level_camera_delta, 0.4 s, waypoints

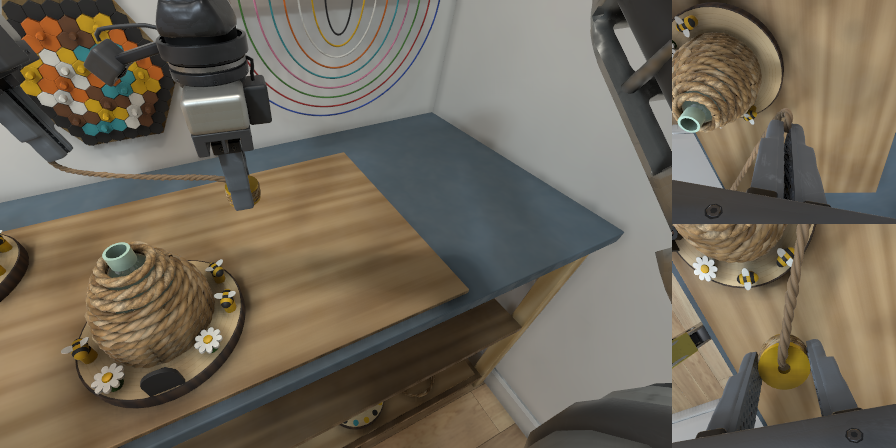R -108 211 289, 0 100 0, -27 0 96, 36. L -322 177 319, 26 96 3, -9 0 100, 3. Base. Head -24 43. Camera 416, 0 68 73, 100 0 0

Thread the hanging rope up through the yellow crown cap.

R411497454500498500492 L449578496500513500497 B500500500 E500500
